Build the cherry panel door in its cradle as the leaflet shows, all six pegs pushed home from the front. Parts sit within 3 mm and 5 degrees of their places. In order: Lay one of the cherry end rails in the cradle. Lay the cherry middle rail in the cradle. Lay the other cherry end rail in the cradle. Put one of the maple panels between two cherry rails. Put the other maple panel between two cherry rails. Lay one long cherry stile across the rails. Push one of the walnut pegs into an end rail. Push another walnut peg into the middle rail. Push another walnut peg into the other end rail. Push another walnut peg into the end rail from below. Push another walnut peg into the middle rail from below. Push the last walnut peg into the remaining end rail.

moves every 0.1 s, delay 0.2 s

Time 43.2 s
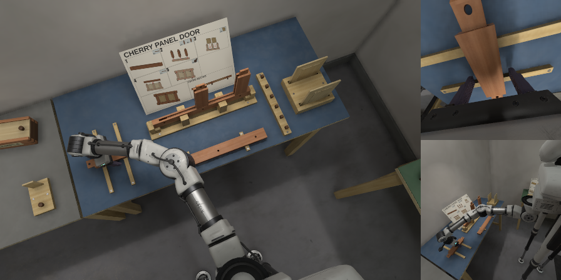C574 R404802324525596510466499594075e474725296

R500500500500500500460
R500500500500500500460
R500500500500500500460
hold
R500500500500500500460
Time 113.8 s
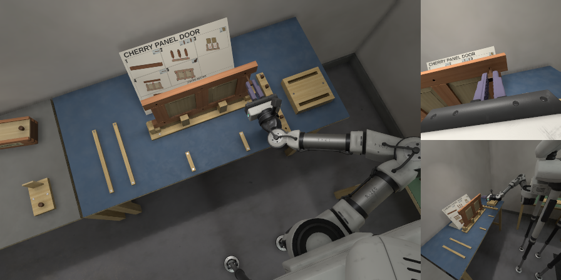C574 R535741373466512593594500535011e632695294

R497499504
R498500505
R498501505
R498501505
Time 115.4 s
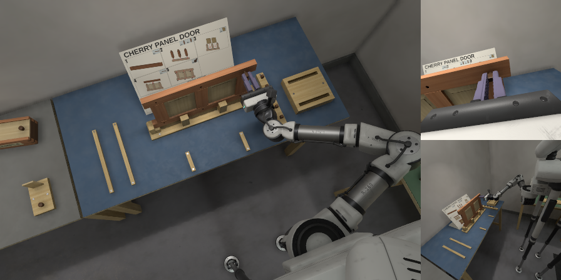C574 R531741381466511593594500535011e628696299

R498501504
hold
hold
hold
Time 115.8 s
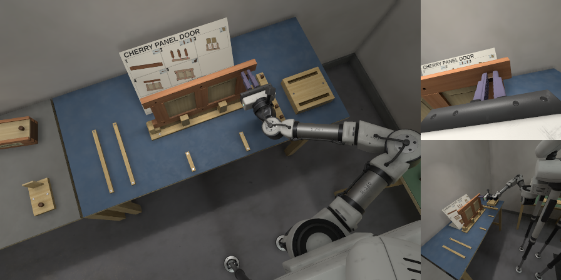C574 R531741383466512593594499535011e627695300

R500501500
R501501499
R501501498
R501501498500500500515
hold
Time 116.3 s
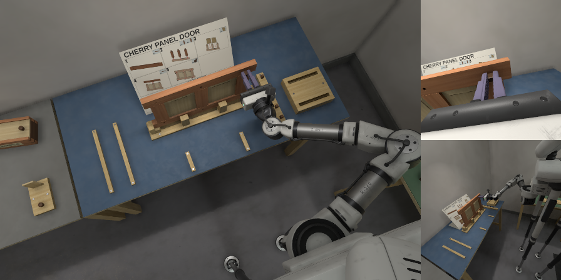C574 R531741382466512593594499535011e627695300

Re499496500
hold
hold
hold
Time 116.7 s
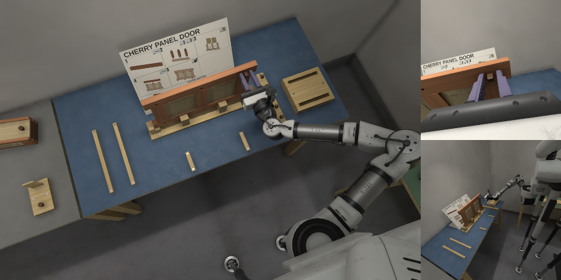C574 R531741382466512593594499535026e628695300

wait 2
R503500491
R508501482499501501504
R515506475495504503500
R521513475489509505500
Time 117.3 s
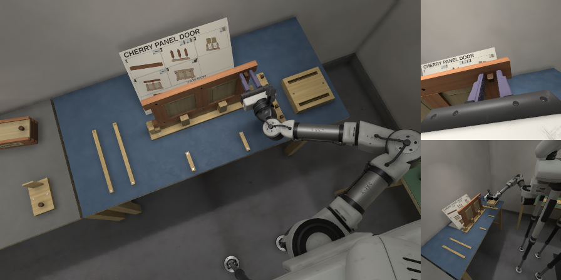C574 R531741381466512593594499535026e628695299

R525522482482514508500
R525528492478517510500
R525530498475519511500
R524530498475520511500
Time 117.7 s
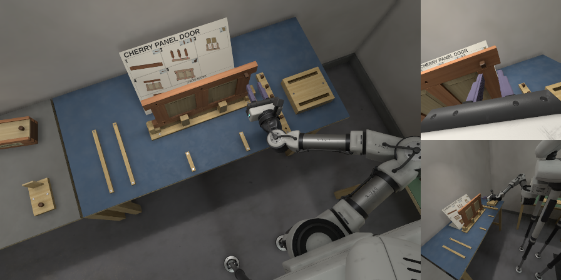C574 R539746371475523594597510523030e632693294

R524530496475520511500
R524530495475520511500
R524530495474520511500
R523530495474520511500
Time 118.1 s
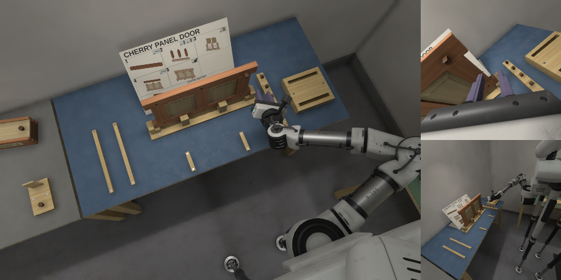C574 R551760370496556583594529485030e632693294

R522529494475519511500
R522528494475519511500e500504501
R522528493475520511500
R521528493475520511500
